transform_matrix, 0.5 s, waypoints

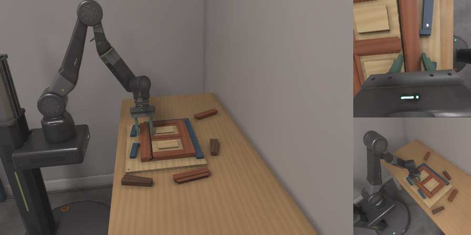R 461 -99 40, 0 -38 -93, -100 1 0, 50. Base. Camera 465 -1267 655, 11 90 -43, 99 -14 -3
matrix: -0.009 -1.000 -0.002 0.461 -0.927 0.009 -0.375 -0.099 0.375 -0.002 -0.927 0.040; gripper: 0.050
base: 0.000 0.000 0.000

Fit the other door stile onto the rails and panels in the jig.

matrix: -0.007 -1.000 0.000 0.466 -0.927 0.006 -0.376 -0.098 0.376 -0.002 -0.927 0.042; gripper: 0.048
